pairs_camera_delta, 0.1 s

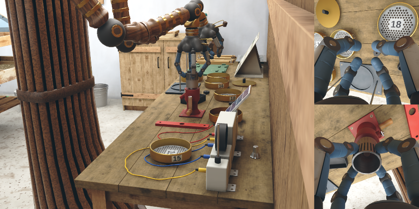R 164 -144 1665, 4 96 29, -100 3 2, 52, tips 0 -35 178, 35 0 178, 1 36 178, -36 0 178. L 320 -279 1955, 43 80 42, 43 23 -88, 35, tips 0 27 179, 27 0 179, 0 -28 179, -28 0 179. Camera 555, -4 -96 -29

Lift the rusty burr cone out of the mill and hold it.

R: position x=+0 y=-1 z=+0 rotation rx=+0.2 ry=+0.4 rz=+0.1 grip=-15 thumb thumb_x=+0 thumb_y=+19 thumb_z=-10 index index_x=-28 index_y=+1 index_z=-14 middle middle_x=-2 middle_y=-28 middle_z=-14 ring ring_x=+28 ring_y=+0 ring_z=-14 | L: position x=+0 y=+0 z=+0 rotation rx=+0.0 ry=+0.0 rz=+0.0 grip=+1 thumb thumb_x=+0 thumb_y=+0 thumb_z=+0 index index_x=+1 index_y=+0 index_z=+0 middle middle_x=+0 middle_y=+0 middle_z=+1 ring ring_x=+0 ring_y=+0 ring_z=+1
